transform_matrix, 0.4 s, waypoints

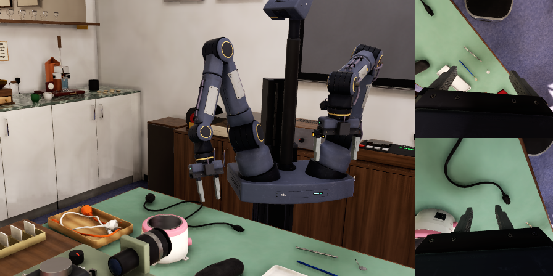R 259 -374 111, 29 12 -95, -18 98 7, 46. L 445 -21 300, 0 0 -100, 0 100 0, 110. Camera 1625 -618 657, -96 16 -24, 16 99 2
right matrix: -0.939 -0.179 0.292 0.259 -0.150 0.982 0.119 -0.374 -0.308 0.068 -0.949 0.111; gripper: 0.046
left matrix: -1.000 -0.001 -0.002 0.445 -0.001 1.000 0.002 -0.021 0.002 0.002 -1.000 0.300; gripper: 0.110

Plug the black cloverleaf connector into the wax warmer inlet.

right matrix: -0.737 -0.586 0.338 0.271 -0.533 0.811 0.242 -0.302 -0.416 -0.002 -0.909 0.075
left matrix: -1.000 -0.001 -0.001 0.445 -0.001 1.000 0.001 -0.020 0.001 0.001 -1.000 0.300
